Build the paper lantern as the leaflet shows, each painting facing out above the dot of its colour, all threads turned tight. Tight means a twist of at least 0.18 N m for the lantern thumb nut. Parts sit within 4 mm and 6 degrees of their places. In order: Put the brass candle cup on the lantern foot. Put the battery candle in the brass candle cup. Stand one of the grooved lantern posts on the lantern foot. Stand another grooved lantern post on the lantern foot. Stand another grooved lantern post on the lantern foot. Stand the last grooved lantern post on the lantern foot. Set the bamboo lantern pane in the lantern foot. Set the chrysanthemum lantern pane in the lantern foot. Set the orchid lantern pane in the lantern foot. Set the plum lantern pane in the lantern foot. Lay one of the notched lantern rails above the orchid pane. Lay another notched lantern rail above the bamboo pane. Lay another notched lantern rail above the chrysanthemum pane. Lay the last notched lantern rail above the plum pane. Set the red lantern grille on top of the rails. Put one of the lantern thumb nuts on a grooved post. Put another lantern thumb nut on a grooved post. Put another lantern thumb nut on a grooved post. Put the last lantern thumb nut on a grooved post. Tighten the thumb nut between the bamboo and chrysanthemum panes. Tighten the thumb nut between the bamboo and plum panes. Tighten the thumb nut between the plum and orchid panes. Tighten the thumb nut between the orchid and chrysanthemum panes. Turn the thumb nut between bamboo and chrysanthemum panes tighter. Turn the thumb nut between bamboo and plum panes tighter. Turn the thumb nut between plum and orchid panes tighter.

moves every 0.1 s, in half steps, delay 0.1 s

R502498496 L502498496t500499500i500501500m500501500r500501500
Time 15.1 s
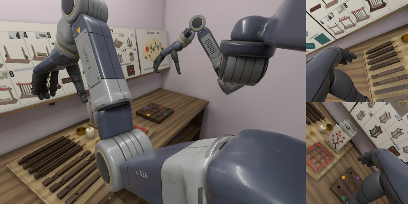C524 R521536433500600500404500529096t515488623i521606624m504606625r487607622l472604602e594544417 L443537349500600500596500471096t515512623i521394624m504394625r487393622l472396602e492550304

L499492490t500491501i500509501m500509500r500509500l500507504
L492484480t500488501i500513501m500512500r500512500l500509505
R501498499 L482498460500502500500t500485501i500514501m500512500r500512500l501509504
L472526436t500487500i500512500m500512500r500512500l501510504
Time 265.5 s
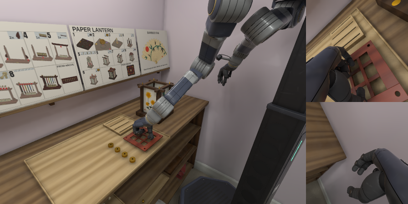C524 R617565487500600500503500600034t515523625i524571626m506571625r490540567l479539560e594488392 L495615406500600500579500439032t515486608i516420609m506457574r490460566l479461559e564531433

L501512499
L501508499
hold
L501508499i500501500
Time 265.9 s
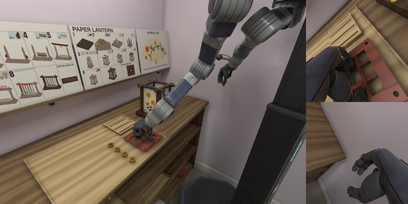C524 R618565487500600500503500600034t515523625i524571626m506571625r490540567l479539560e594488392 L495617406500600500579500439032t516486608i516420609m506457574r490460566l479461559e563532432

hold
L501504499
L504484499e497492508
L504460499
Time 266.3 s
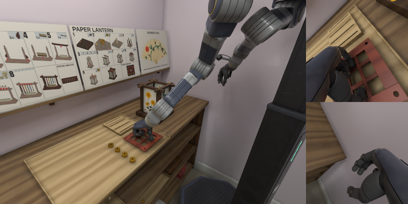C524 R617565487500600500503500600034t515523625i524571626m506571625r490540567l479539560e594488392 L495617406501600499579499439032t516486608i516421609m506457574r490460566l479461559e563532432

L501446499
L501450499503500500500
L503484500
L503520500
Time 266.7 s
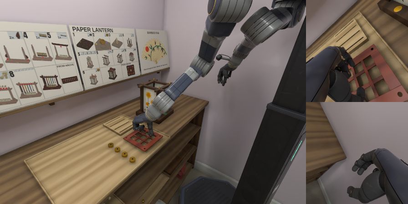C524 R617565487500600500503500600034t515523625i524571626m506571625r490540567l479539560e594488392 L495608406500600500579500439032t516486608i516421609m506457574r490460566l479461559e564529435

L501522499
Li500499500
hold
hold
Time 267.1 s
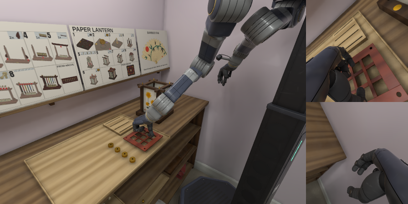C524 R617565487500600500503500600034t515523625i524571626m506571625r490540567l479539560e594488392 L495611406500600501579501439032t515486608i516421609m506457574r490460566l479461559e564530434

L503510500499500501500
L503522500
L501528499
L501528499
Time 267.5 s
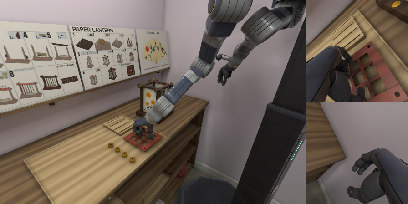C524 R617565487500600500503500600034t515523625i524571626m506571625r490540567l479539560e594488392 L495614406500600500579500439032t515486608i516420609m506457574r490460566l479461559e564530434

L501522499
L501514499
L503512500
L501512499500500500500
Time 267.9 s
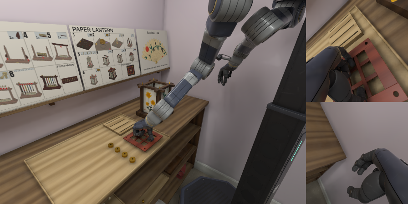C524 R618565487500600500503500600034t515523625i524571626m506571625r490540567l479539560e594488392 L495617406500600500579500439032t515486608i516420609m506457574r490460566l479461559e563531432

hold
Li500501500
L503506497
L503486497
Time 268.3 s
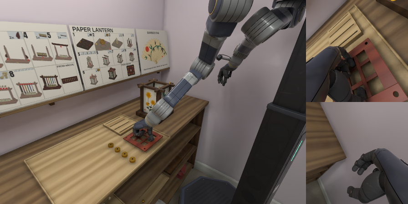C524 R618565487500600500503500600034t515523625i524571626m506571625r490540567l479539560e594488392 L495617406501600499579499439032t516486608i516421609m506457574r490460566l479461559e563531432

L503464497
L503448500503500503500e502484520
L504450499503500503500i500499500
L503484497
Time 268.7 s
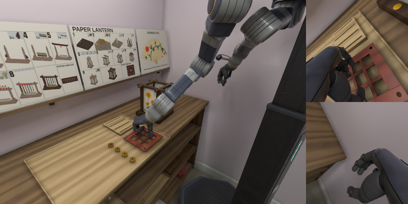C524 R617565487500600500503500600034t515523625i524571626m506571625r490540567l479539560e594488392 L495610406500600500579500439032t515486608i516421609m506457574r490460566l479461559e564529435

L501520499
L500522500
L500508500
hold
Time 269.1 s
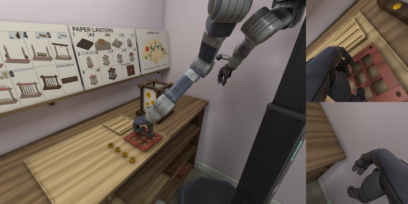C524 R617565487500600500503500600034t515523625i524571626m506571625r490540567l479539560e594488392 L495611406499600501579501439032t515486608i516420609m506457574r490460566l479461559e564530435

hold
L503508500
L503520500500502500500
L501524499
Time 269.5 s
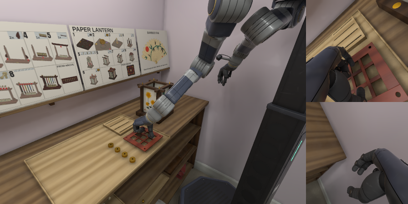C524 R617565487500600500503500600034t515523625i524571626m506571625r490540567l479539560e594488392 L495613406499600501579501439032t515486608i516420609m506457574r490460566l479461559e564530434

L501524499
L503520500
L501514499
L503512500
